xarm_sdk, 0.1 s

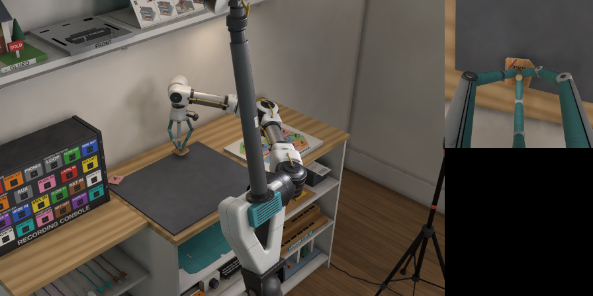R 715 -268 53, 1 0 -100, 27 96 0, 8, tips 0 -10 199, 9 5 199, -10 6 199. Base. Camera -839 1087 1332, 59 -61 -53, -72 -69 0
arm.set_servo_cartesian([714.9, -267.6, 53.2, 179.9, 0.4, 164.2])
arm.set_gripper_position(40)
arm.move_thumb(0.0, -10.2, 198.5)
arm.move_index(8.9, 5.0, 199.1)
arm.move_middle(-9.5, 5.8, 199.0)
base.move(0.0, 0.0, 0.0)

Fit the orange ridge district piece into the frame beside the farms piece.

arm.set_servo_cartesian([690.2, -330.8, 70.1, 179.8, 0.6, 164.2])
arm.set_gripper_position(0)
arm.move_thumb(0.0, -4.0, 197.0)
arm.move_index(-0.6, -0.4, 195.4)
arm.move_middle(0.9, -0.3, 195.0)
base.move(0.0, 0.1, 0.0)
